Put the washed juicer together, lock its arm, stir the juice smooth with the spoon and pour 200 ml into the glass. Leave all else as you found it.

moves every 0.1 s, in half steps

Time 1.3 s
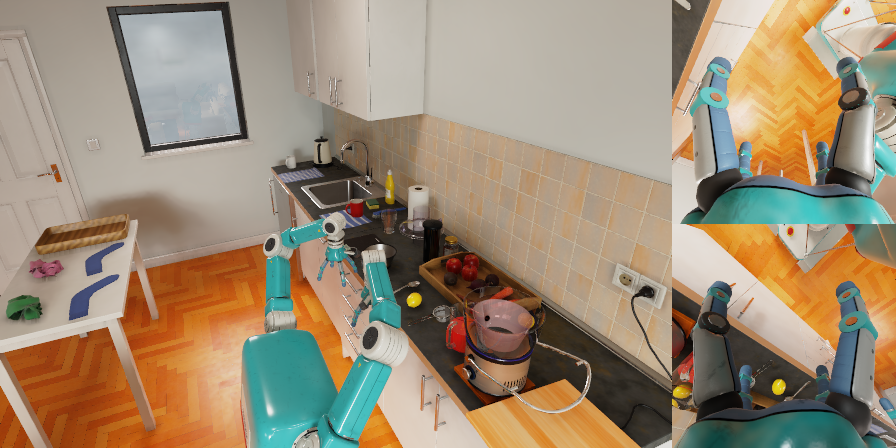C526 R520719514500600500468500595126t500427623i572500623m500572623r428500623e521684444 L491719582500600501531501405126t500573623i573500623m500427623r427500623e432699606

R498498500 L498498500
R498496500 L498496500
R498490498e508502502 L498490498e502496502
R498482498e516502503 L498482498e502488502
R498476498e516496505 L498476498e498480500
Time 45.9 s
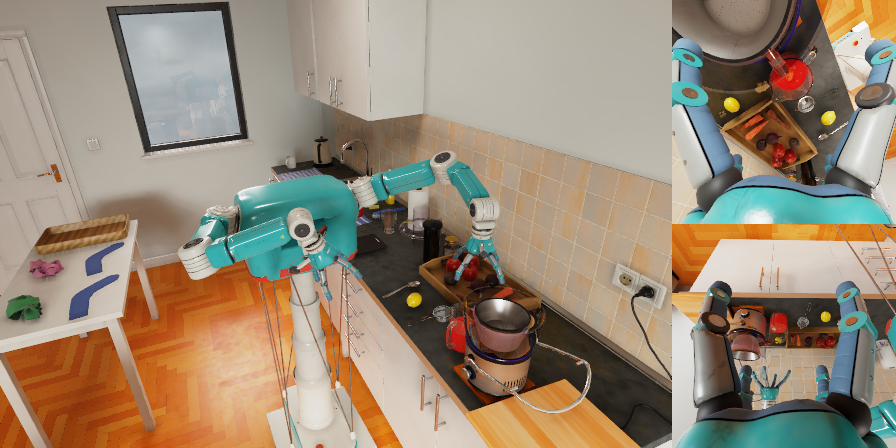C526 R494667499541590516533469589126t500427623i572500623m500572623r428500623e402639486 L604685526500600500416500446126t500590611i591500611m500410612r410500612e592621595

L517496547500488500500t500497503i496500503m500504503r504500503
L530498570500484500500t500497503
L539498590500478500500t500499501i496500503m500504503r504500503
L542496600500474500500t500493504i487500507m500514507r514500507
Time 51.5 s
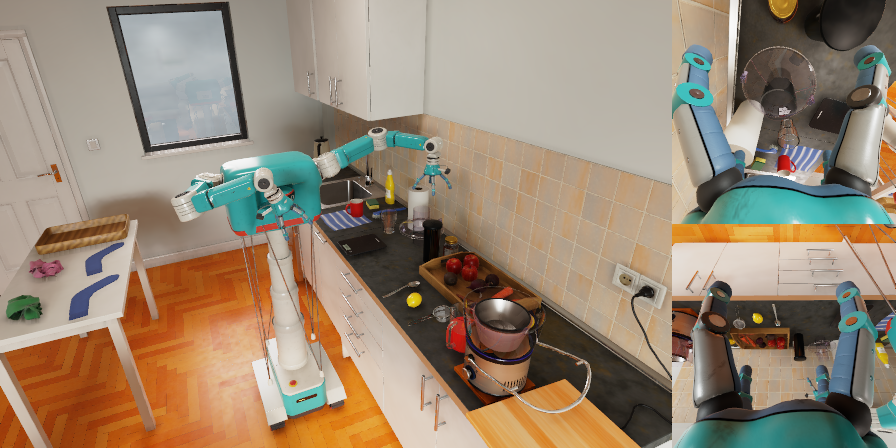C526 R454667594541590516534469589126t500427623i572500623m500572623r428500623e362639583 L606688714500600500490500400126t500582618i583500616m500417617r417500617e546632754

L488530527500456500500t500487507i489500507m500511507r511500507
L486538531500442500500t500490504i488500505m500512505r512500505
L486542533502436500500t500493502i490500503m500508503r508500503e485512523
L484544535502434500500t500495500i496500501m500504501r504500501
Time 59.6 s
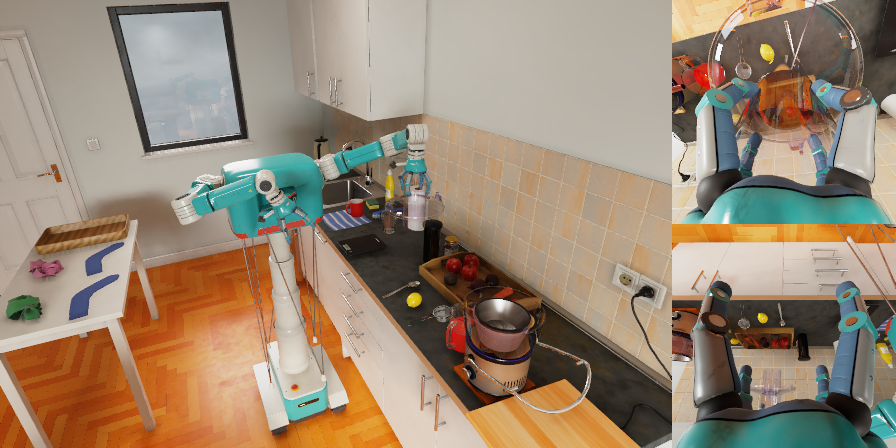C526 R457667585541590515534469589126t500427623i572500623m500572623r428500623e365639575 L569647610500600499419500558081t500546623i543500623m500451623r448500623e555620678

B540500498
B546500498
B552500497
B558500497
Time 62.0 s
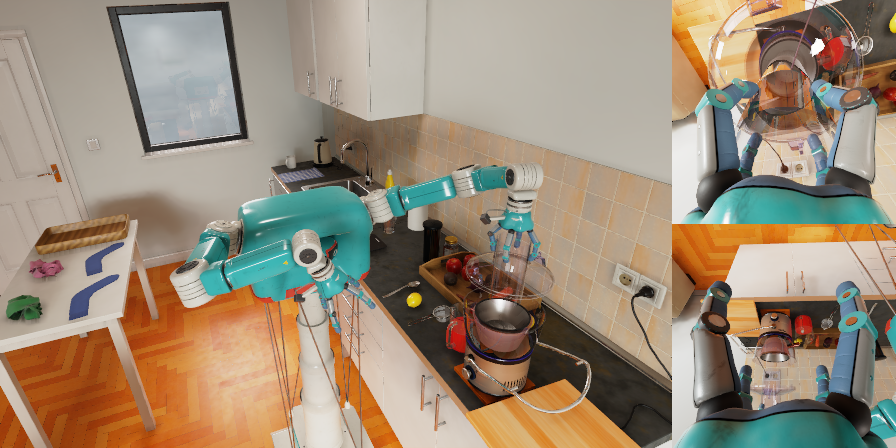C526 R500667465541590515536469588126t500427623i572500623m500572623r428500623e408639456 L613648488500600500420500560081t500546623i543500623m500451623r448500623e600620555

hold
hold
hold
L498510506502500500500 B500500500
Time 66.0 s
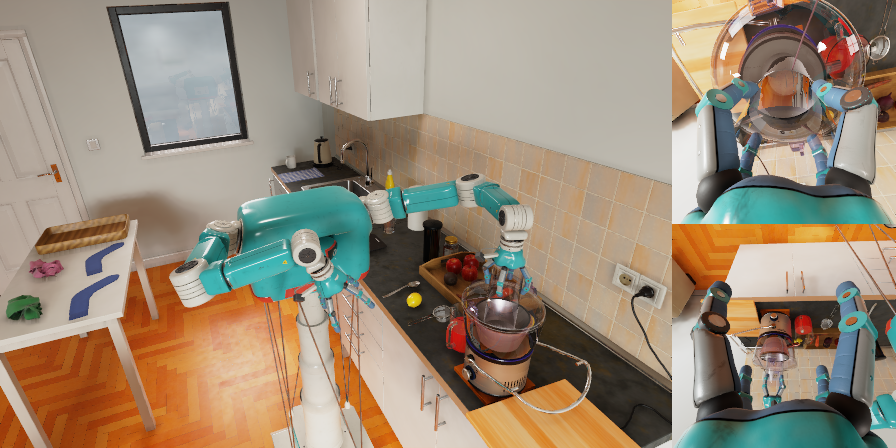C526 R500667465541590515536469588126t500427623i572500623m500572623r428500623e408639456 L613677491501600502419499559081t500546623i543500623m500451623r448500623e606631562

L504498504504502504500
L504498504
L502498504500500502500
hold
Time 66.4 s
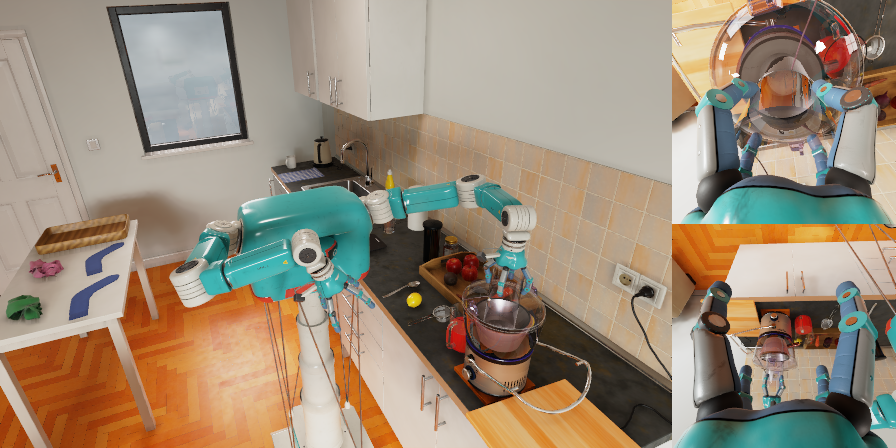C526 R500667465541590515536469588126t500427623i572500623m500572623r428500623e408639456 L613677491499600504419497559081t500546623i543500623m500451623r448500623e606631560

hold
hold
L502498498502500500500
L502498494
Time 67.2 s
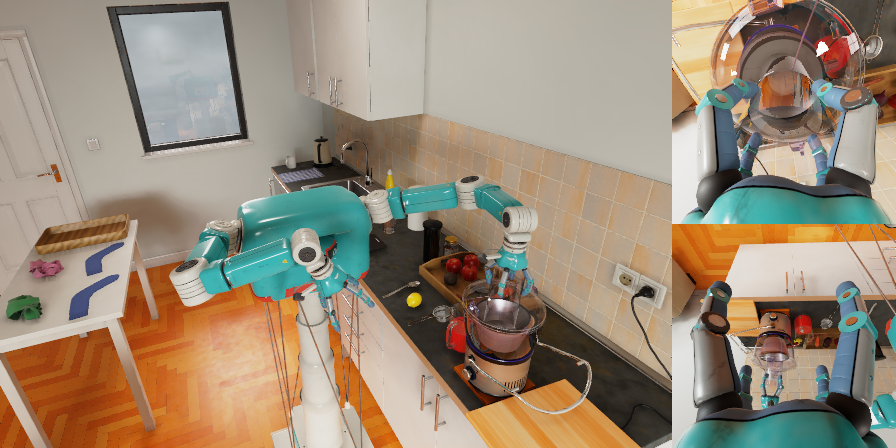C526 R500667466541590515536469588126t500427623i572500623m500572623r428500623e408639456 L613676490500600506419496559081t500546623i542500623m500452623r448500623e605631557

L495500486
L499500488
hold
hold
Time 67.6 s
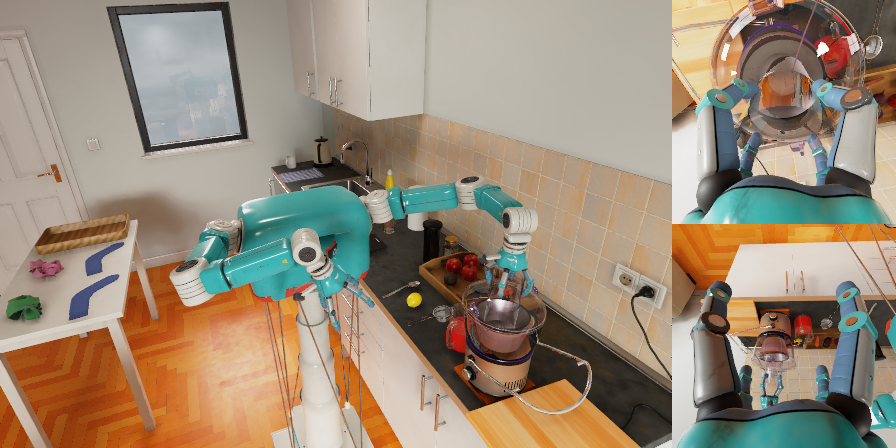C526 R500667466541590515536469588126t500427623i572500623m500572623r428500623e408639456 L613676490500600507419496559081t500546623i542500623m500452623r448500623e605631556

hold
L500502492494502500500
L500506496490502501500
L500508498488500501500
L500510496488500501500e505496522
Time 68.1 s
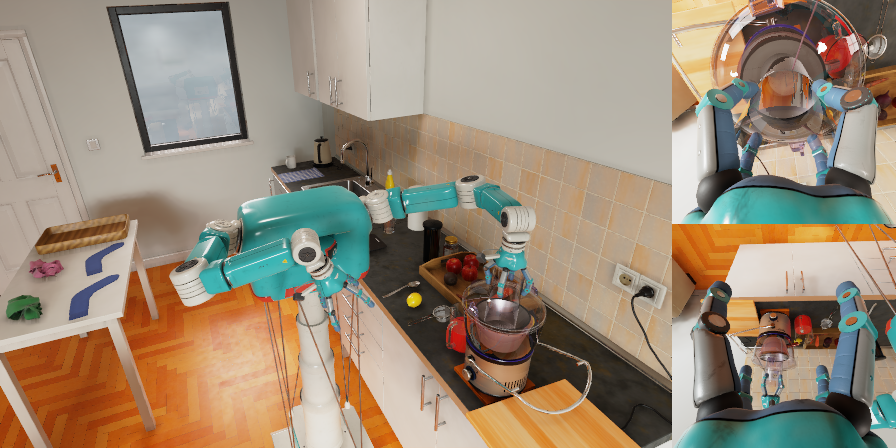C526 R500667466541590515536469588126t500427623i572500623m500572623r428500623e408639456 L613677491500600503419498559081t500546623i543500623m500452623r448500623e606631559

L502512496490500501500
L502514498490500501500
L502512502494500500500
L502510504498500502500
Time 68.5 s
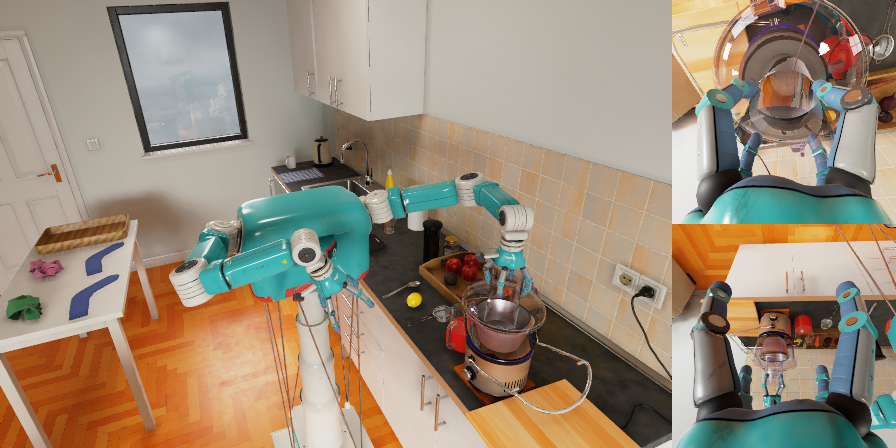C526 R500667466541590515536469588126t500427623i572500623m500572623r428500623e408639456 L613677491501600501419500559081t500546623i543500623m500451623r448500622e606630562

L502510504498500502500
hold
hold
L502506504
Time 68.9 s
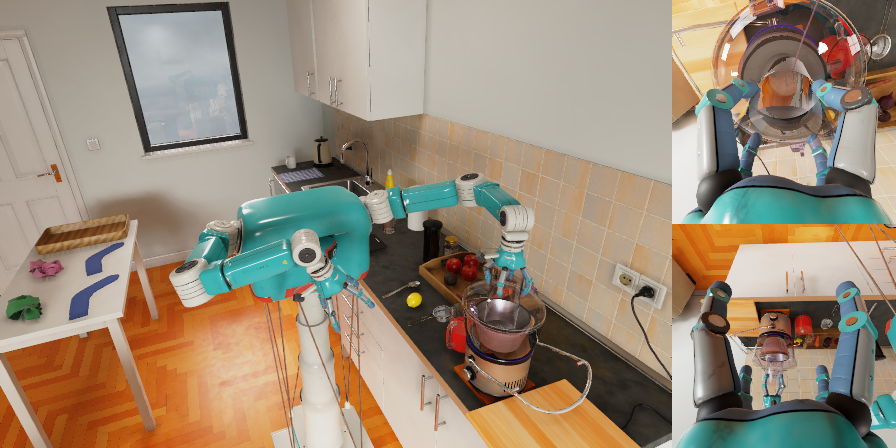C526 R500667465541590515536469588126t500427623i572500623m500572623r428500623e408639456 L613677491500600502419499559081t500546623i543500623m500451623r448500622e606630561

L502500504
L502490504498500502500
L502480502
L500478500500500502500
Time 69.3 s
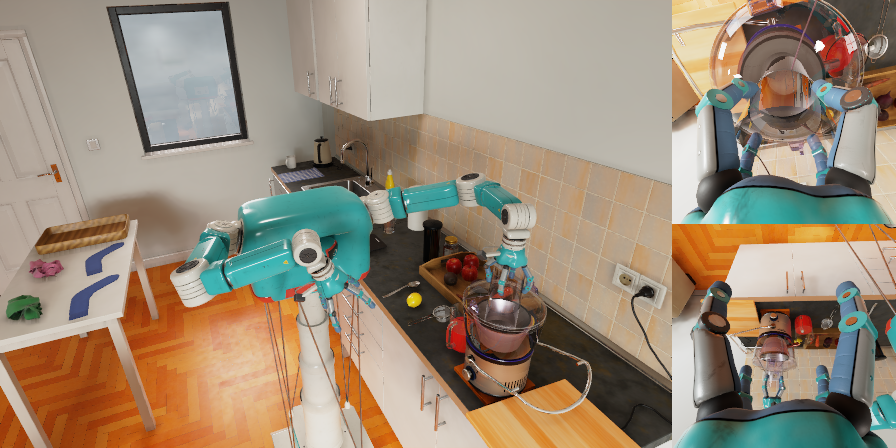C526 R500667465541590515536469588126t500427623i572500623m500572623r428500623e408639456 L614675491500600502419498559081t500546623i543500623m500451623r448500623e606630561

L498480498
hold
L498492502
hold
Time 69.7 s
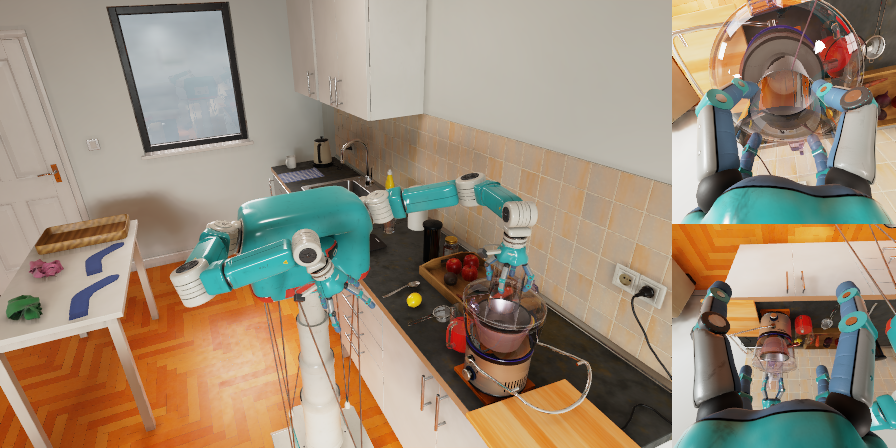C526 R500667465541590515536469588126t500427623i572500623m500572623r428500623e408639456 L613674491499600503419498559081t500546623i543500623m500451623r448500623e605629560

L498494502500500500500
hold
L498496498504500500500
L500498496
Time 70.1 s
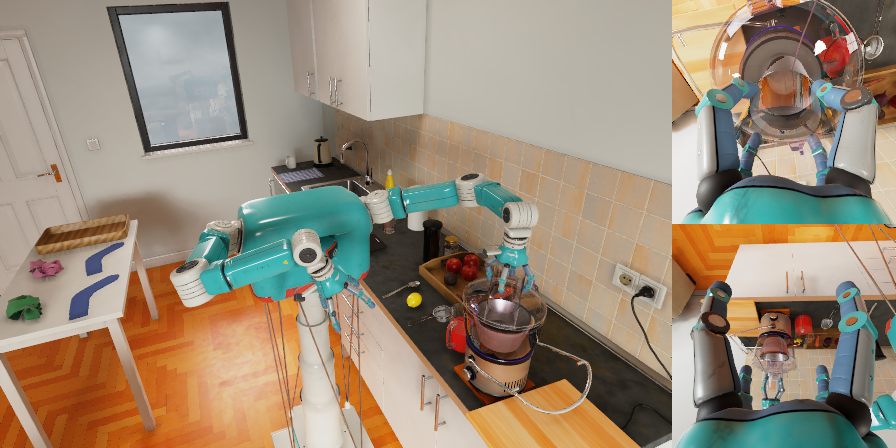C526 R500667465541590515536469588126t500427623i572500623m500572623r428500623e408639456 L613674490499600505419497559081t500546623i543500623m500451623r448500623e605629559

L500498498504500500500
L498496502
hold
hold
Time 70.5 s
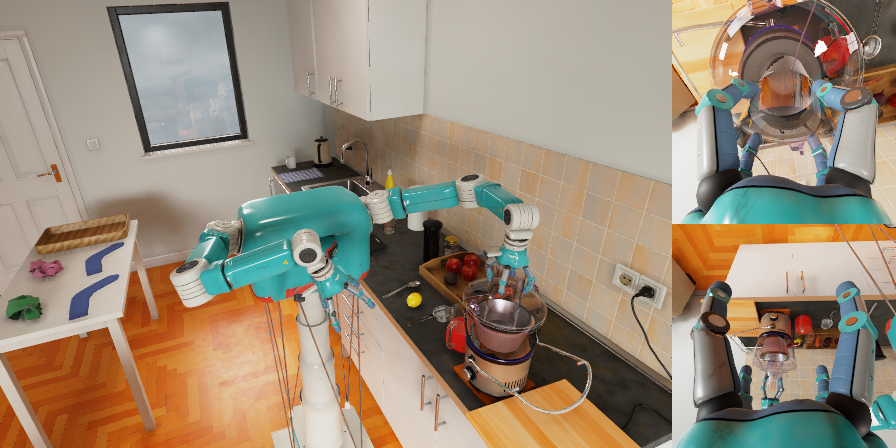C526 R500667465541590515536469588126t500427623i572500623m500572623r428500623e408639456 L613674490499600506419496559081t500546623i543500623m500451623r448500623e605630558

hold
L498496502
L500500502
L500504504
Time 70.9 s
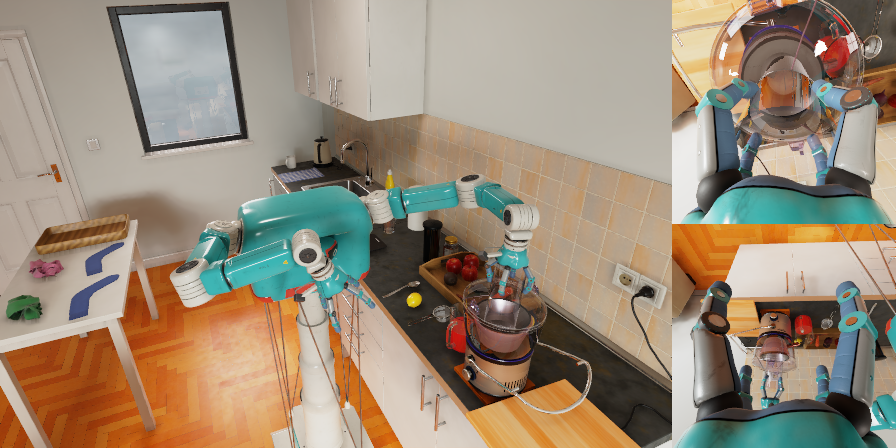C526 R500667465541590515536469588126t500427623i572500623m500572623r428500623e408639456 L613675490499600506419496559081t500546623i543500623m500451623r448500623e605630558

L498506504498500498500
L498506504
L498504502
L498494502
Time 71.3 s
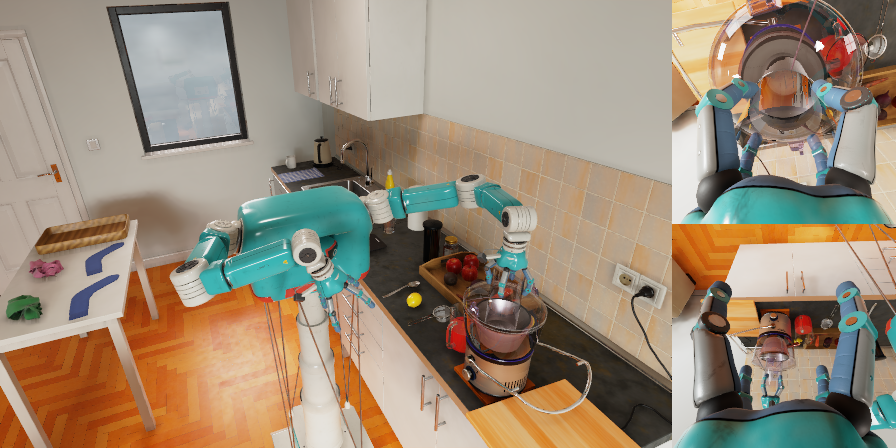C526 R500667465541590515536469588126t500427623i572500623m500572623r428500623e408639456 L613676490500600504419498559081t500546623i543500623m500451623r448500623e605630559

hold
hold
hold
hold
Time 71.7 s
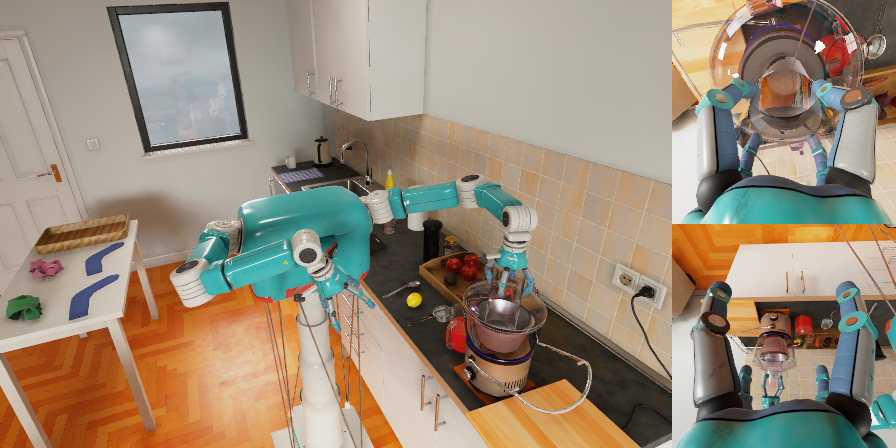C526 R500667465541590515536469588126t500427623i572500623m500572623r428500623e408639456 L613676490500600505419497559081t500546623i543500623m500451623r448500623e605630559

hold
L500496498
L502498496
L502498494
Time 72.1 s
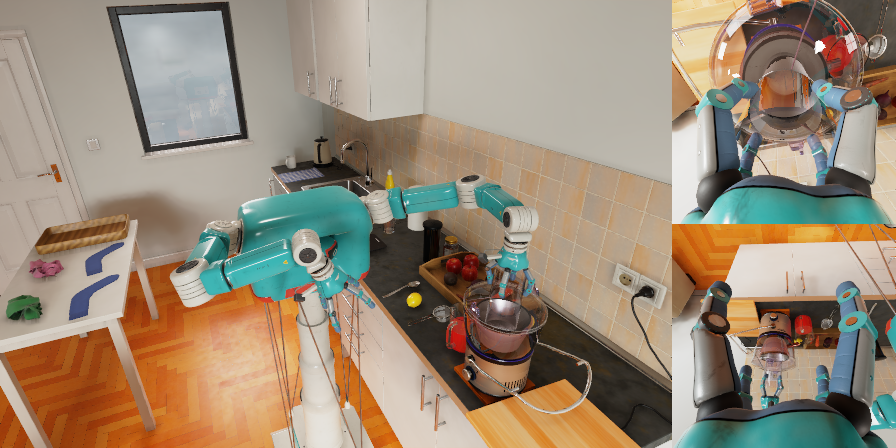C526 R500667465541590515536469588126t500427623i572500623m500572623r428500623e408639456 L614676489500600505419497559081t500546623i543500623m500451623r448500623e605630558

L502498496
L498500496
L494502496498500500500
L498506498494502500500
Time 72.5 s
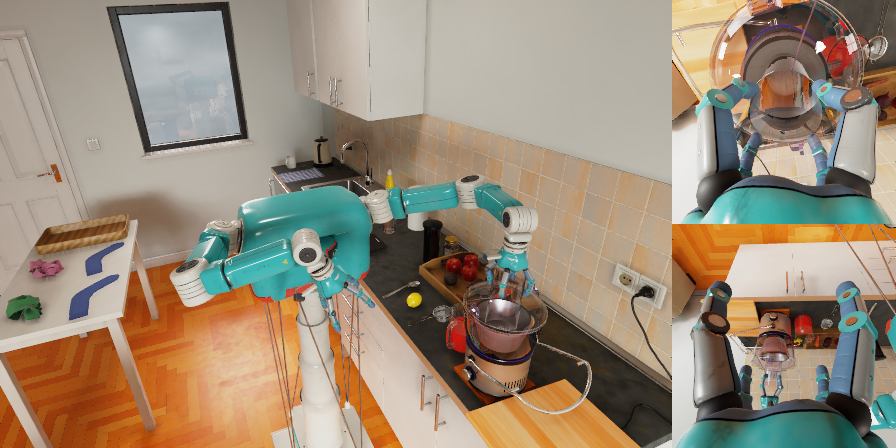C526 R500667466541590515536469588126t500427623i572500623m500572623r428500623e408639456 L613677489500600504419498559081t500546623i543500623m500451623r448500623e605631558

L500508502492502500500
L500510502492500498500
L500510502494500500500
L502504502
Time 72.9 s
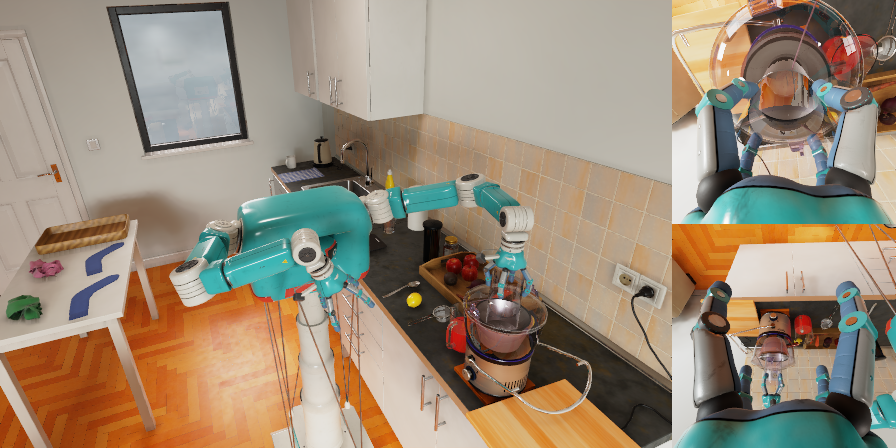C526 R500667466541590515536469588126t500427623i572500623m500572623r428500623e408639456 L613678490500600499419501559081t500546623i543500623m500451623r448500623e606631562

L502500502502500502500
L502500502504500502500
hold
hold
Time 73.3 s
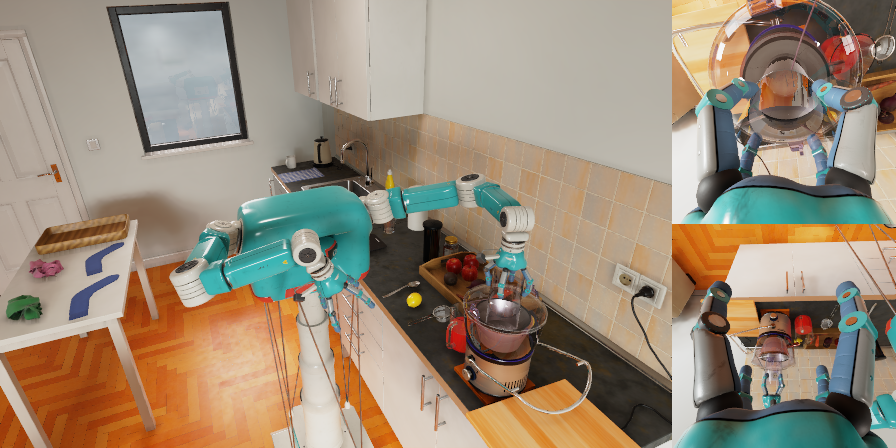C526 R500667465541590515536469588126t500427623i572500623m500572623r428500623e408639456 L613678490500600500419500559081t500546623i543500623m500451623r448500623e606631561

L500496502500500500500
hold
hold
hold
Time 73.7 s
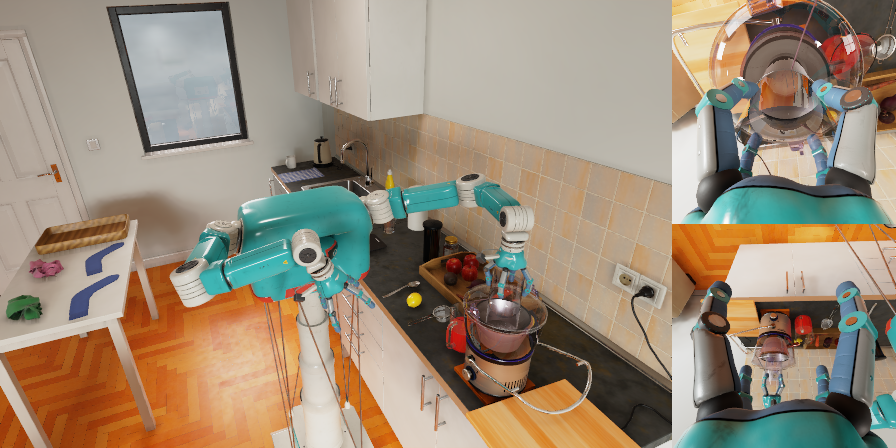C526 R500667465541590515536469588126t500427623i572500623m500572623r428500623e408639456 L613678490501600500419501559081t500546623i543500623m500451623r448500623e606631562

L500496502500500500500
hold
hold
hold
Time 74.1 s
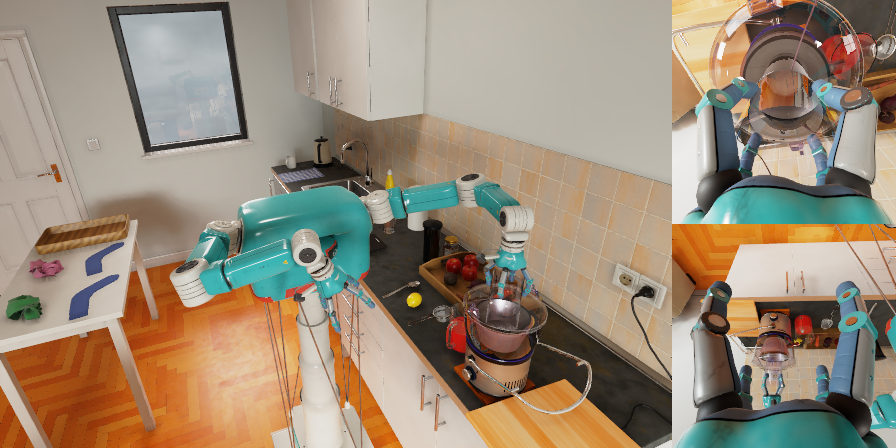C526 R500667465541590515536469588126t500427623i572500623m500572623r428500623e408639456 L613678490501600500419501559081t500546623i543500623m500451623r448500623e606631562

Lt500474494i459500484m501543487r543501489
L498498502t500487498i479500495m500522497r522500498
Lt500501500i500500501m500500501r500500501
Lt500502500i501500500m500499500r499500500
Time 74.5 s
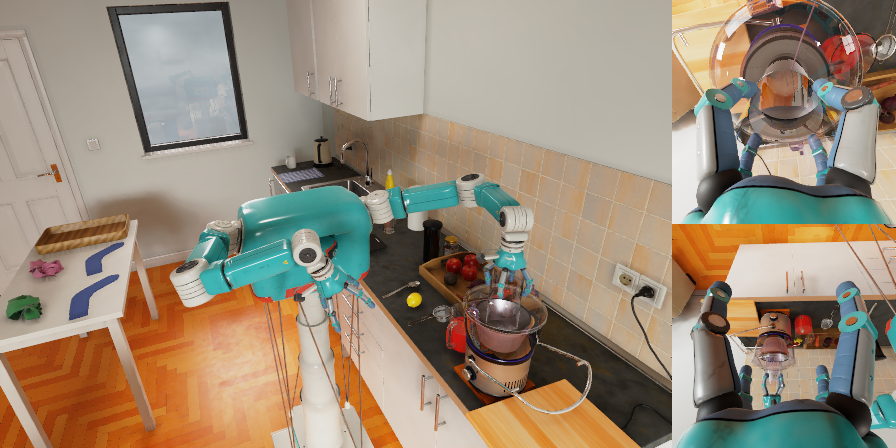C526 R500667465541590515536469588126t500427623i572500623m500572623r428500623e408639456 L613678490501600499419501559084t500548623i544500623m500450623r446500623e606631562

L500496502t500502500i502500500m500498500r498500500
Lt500503500i503500500m500497500r497500500
Lt500509500i512500500m500492500r492500500
Lt500517500i520500500m500484500r485500500
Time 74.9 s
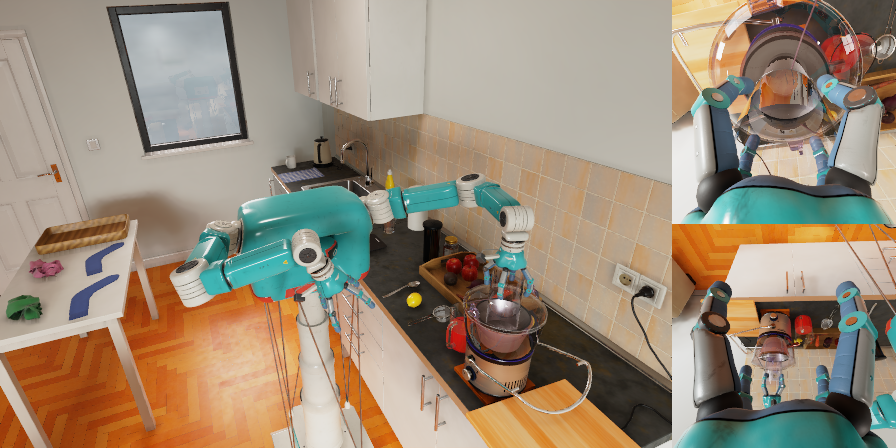C526 R500667465541590515536469588126t500427623i572500623m500572623r428500623e408639456 L613678490501600500419501559097t500555623i552500624m500444623r441500623e606631562

Lt500515501i521500500m500484500r484500500
Lr491500499
Lt500506500r499500500
Li501500500
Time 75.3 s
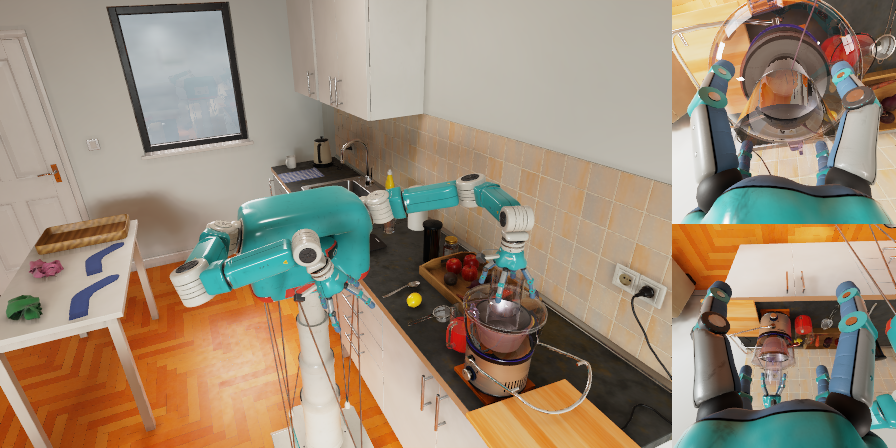C526 R500667465541590515536469588126t500427623i572500623m500572623r428500623e408639456 L613678490501600500419501559125t500569624i570500623m500430623r430500623e606631562

Lt500501500
Lm500501500r501500500
Lt500499500
L500488502500500502500
L500474502
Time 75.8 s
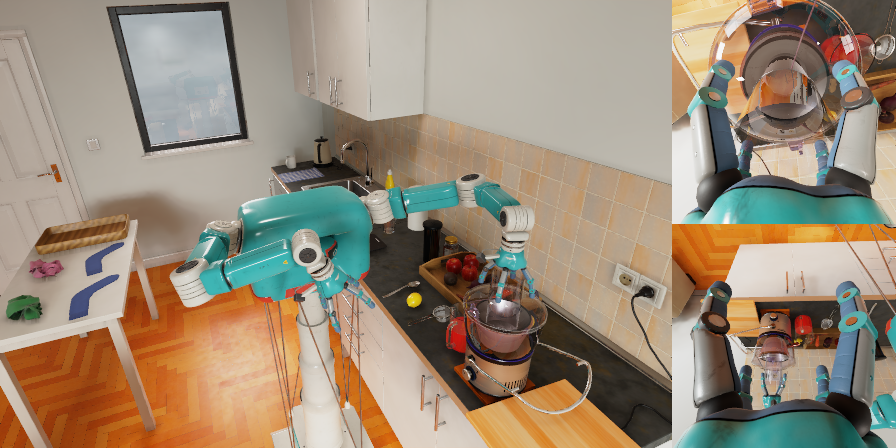C526 R500667465541590515536469588126t500427623i572500623m500572623r428500623e408639456 L613677490500600500419500559124t500569623i569500623m500431623r431500623e606631562

L500450502
L500424502
L507418516500496500500
L518426539502490500500
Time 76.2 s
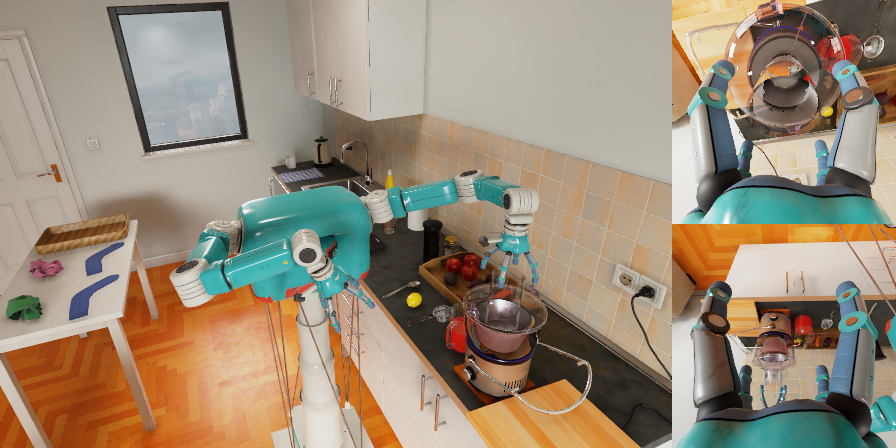C526 R500667465541590515536469588126t500427623i572500623m500572623r428500623e408639456 L614663491500600500419500558124t500569623i569500623m500431623r431500623e605626561

L534444562500484500500
L545462581500478500500
L550474593500474500500
L550478593500472500500
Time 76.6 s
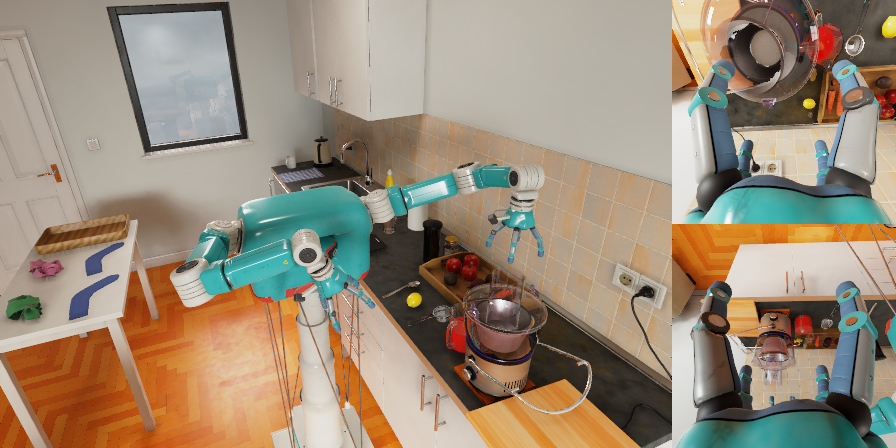C526 R500667465541590515536469588126t500427623i572500623m500572623r428500623e408639456 L623654508500600500410500544124t500569623i569500623m500431623r431500623e606624574

L546486593502472500500
L542496596502472500500
L536512596500472500500
L528528597500470500500
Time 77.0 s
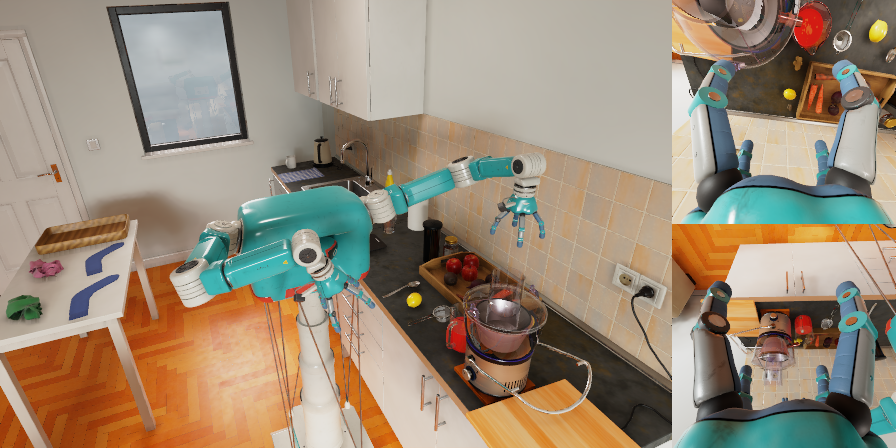C526 R500667465541590515536469588126t500427623i572500623m500572623r428500623e408639456 L632654528500600500403500524124t500569623i569500623m500431623r431500623e606624591

L518544593500470500500
L511556585500472500500
L507562582502474500500
L505564580502474500500
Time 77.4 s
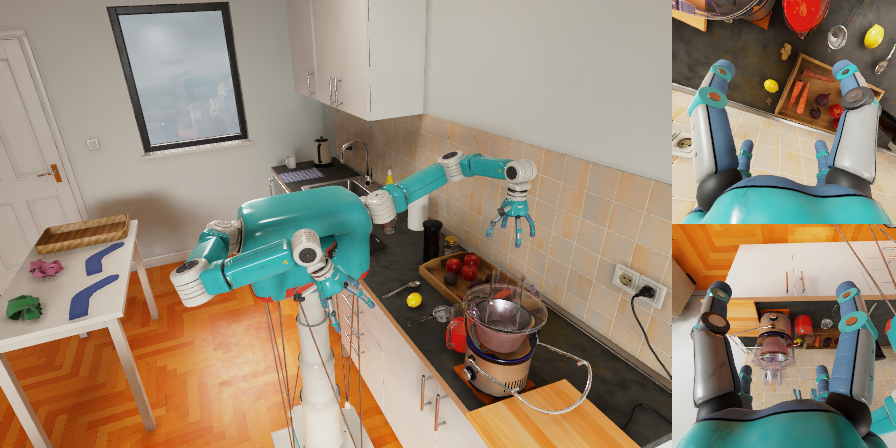C526 R500667465541590515536469588126t500427623i572500623m500572623r428500623e408639456 L635667548499600500400499503124t500569623i569500623m500431623r431500623e601625609

L505566580500472500500e468504568
L505566582500472500500
L502556570500478498500
L501542554500484498500
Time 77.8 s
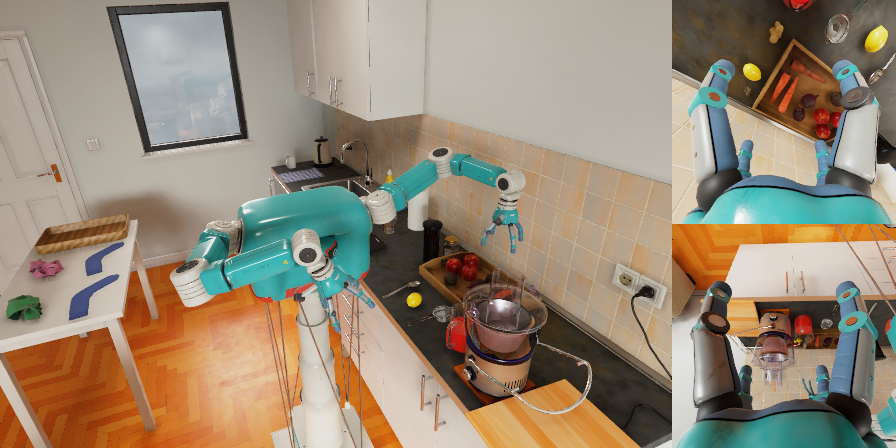C526 R500667466541590515536469588126t500427623i572500623m500572623r428500623e408639456 L635681564500600500401500483124t500569623i569500623m500431623r431500623e594625622

L502524532500490500500
hold
hold
L500496500500500500500
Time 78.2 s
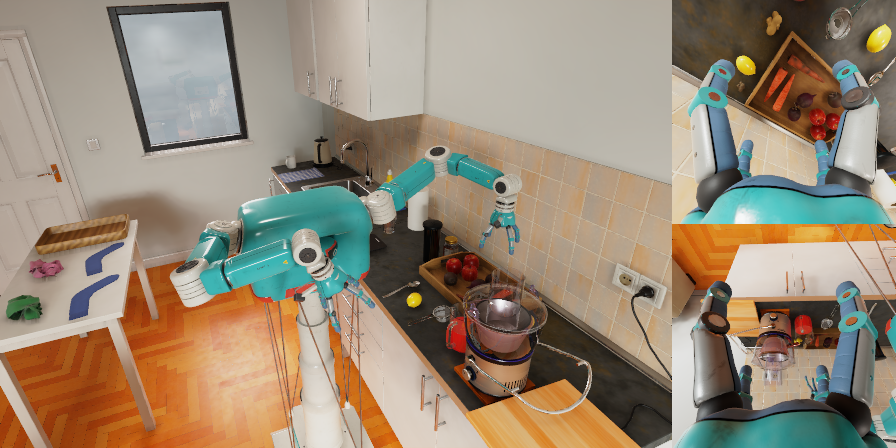C526 R500667465541590515536469588126t500427623i572500623m500572623r428500623e408639456 L636685568499600500402499479124t500569623i569500623m500431623r431500623e592624625

hold
B498500500
B491500500
L498498502 B482500500
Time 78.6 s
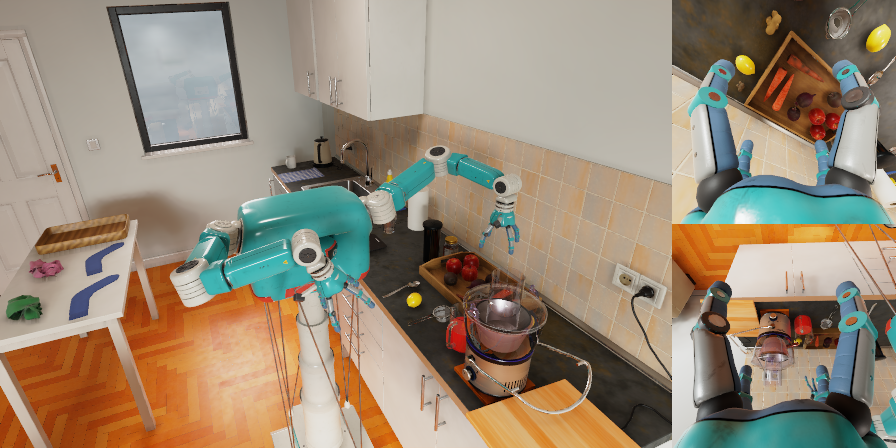C526 R500668466541590515536469588126t500427623i572500623m500572623r428500623e408639457 L635685569499600500402499479124t500569623i569500623m500431623r431500623e592624626

B474500500
B465500501
B457500501
B451500501
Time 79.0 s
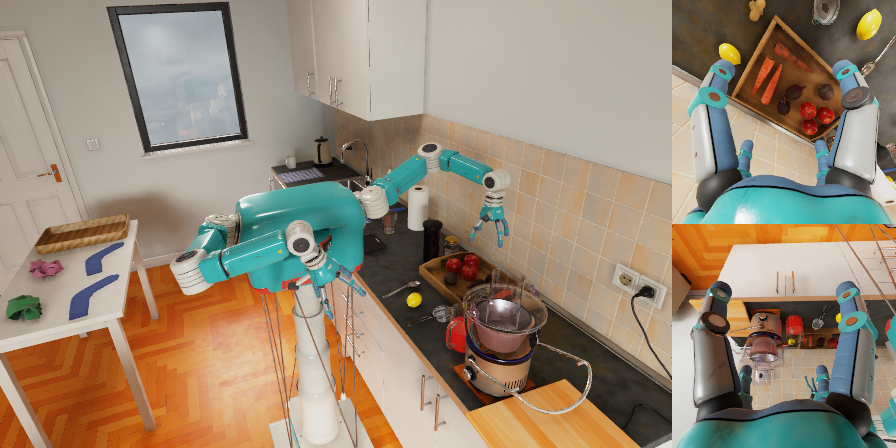C526 R494667481541590515536469588126t500427623i572500623m500572623r428500623e402639471 L630685584499600500402499479124t500569623i569500623m500431623r431500623e586624640

B445500501
B439500501
B435500502
B433500502
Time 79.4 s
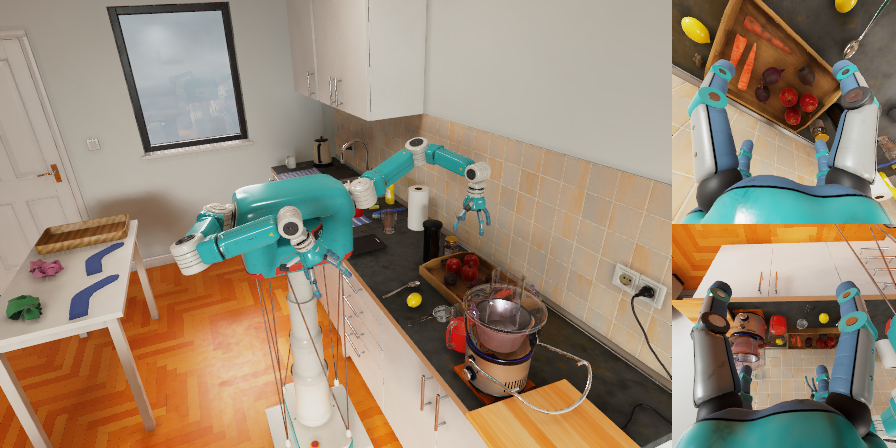C526 R485667506541590515536469588126t500427623i572500623m500572623r428500623e393639496 L621685609499600500402499479124t500569623i569500623m500431623r431500623e577624665

B432500502
B432500502
B432499502
B434499502
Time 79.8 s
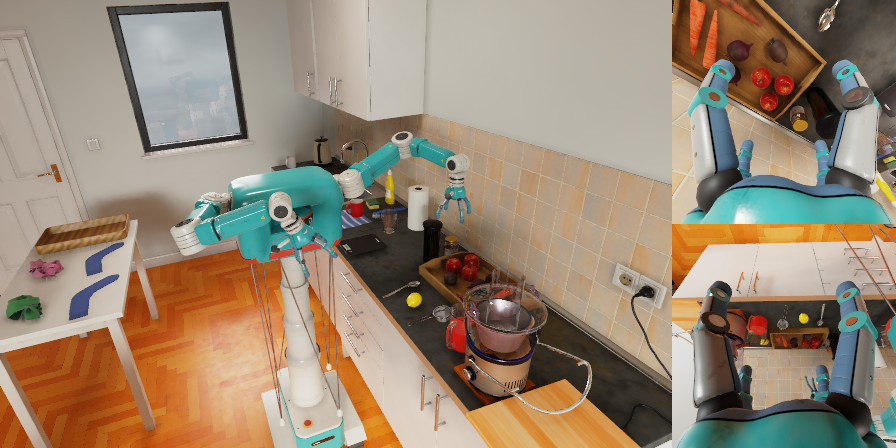C526 R475667534541590515535469588126t500427623i572500623m500572623r428500623e384639524 L610685637499600500402499478124t500569623i569500623m500431623r431500623e567624694

B438500500
B443500499
B449500499
B456500500
